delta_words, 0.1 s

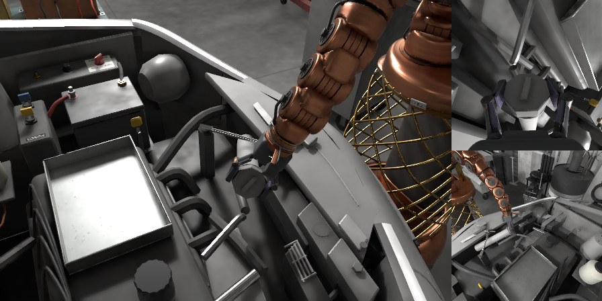R 46 660 596, -48 87 -10, -86 -45 25, 73. Camera 873, 0 68 73, 100 0 0

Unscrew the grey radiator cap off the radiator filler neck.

R right 0 ccw 3 tipright 7 close 11
